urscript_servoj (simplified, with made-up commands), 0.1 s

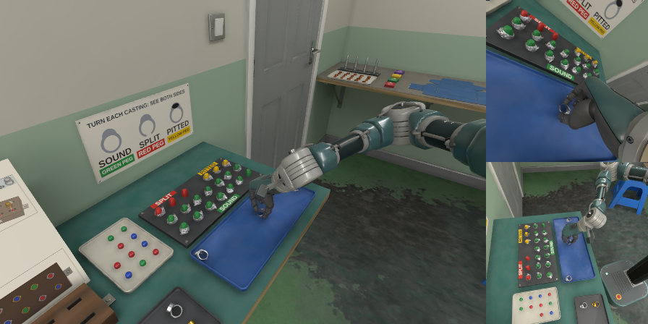R joints 60 62 -78 118 33 -79 86, 513 -236 20, 0 0 -100, 91 -42 0, 11, tips 15 28 125, 15 63 127, 7 44 74, -9 41 66, -21 39 59. Torso joints 667. Base. Camera 322 292 550, 35 -76 -55, -90 -43 1
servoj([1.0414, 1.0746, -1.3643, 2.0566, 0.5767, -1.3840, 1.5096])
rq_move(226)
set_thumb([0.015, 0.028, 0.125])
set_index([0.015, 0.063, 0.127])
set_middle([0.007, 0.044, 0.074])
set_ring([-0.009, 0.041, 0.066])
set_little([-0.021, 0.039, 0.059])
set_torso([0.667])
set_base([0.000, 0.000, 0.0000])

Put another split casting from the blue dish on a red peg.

servoj([1.0477, 1.0766, -1.3593, 2.0638, 0.5861, -1.3937, 1.5059])
rq_move(235)
set_thumb([0.015, 0.030, 0.124])
set_index([0.015, 0.060, 0.125])
set_middle([0.007, 0.044, 0.072])
set_ring([-0.010, 0.041, 0.064])
set_little([-0.021, 0.039, 0.058])
